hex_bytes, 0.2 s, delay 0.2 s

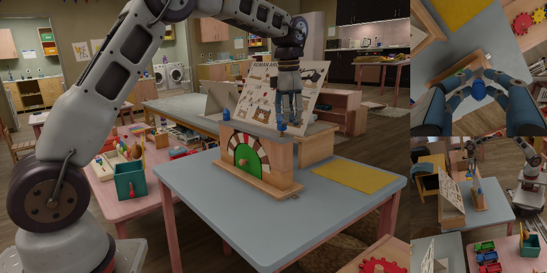R 234 229 789, 0 100 0, 1 0 -100, 19, tips 19 -18 147, 18 17 147, -18 20 147, -18 -20 147. Base. Camera 472, -3 31 95, 100 9 0

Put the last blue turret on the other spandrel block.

80380984F800800800D7C80080080080080080080080080080080D801800800800
